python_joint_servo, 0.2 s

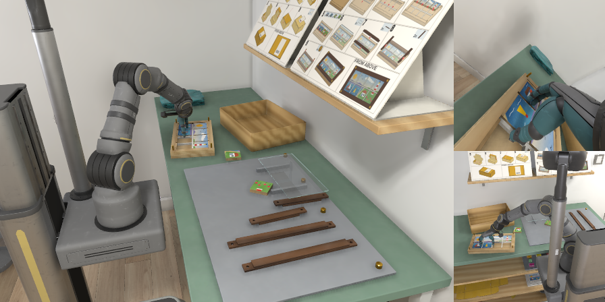R joints -57 30 -1 95 48 22 -65, 314 483 39, 3 9 -100, 17 98 9, 61, tips 12 2 105, 18 75 105, 3 76 105. Torso joints 438. Base. Camera 183 -892 631, 20 87 -45, 97 -24 -3
arm.servo_j([-0.993, 0.527, -0.023, 1.656, 0.846, 0.385, -1.133])
arm.gripper.move(0.061)
arm.move_thumb(0.012, 0.002, 0.105)
arm.move_index(0.018, 0.075, 0.105)
arm.move_middle(0.003, 0.076, 0.105)
torso.move(0.438)
base.move(0.000, 0.000, 0.000)

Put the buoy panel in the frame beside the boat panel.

arm.servo_j([-0.993, 0.524, -0.025, 1.657, 0.844, 0.387, -1.131])
arm.gripper.move(0.066)
arm.move_thumb(0.012, 0.000, 0.105)
arm.move_index(0.018, 0.079, 0.105)
arm.move_middle(0.003, 0.079, 0.105)
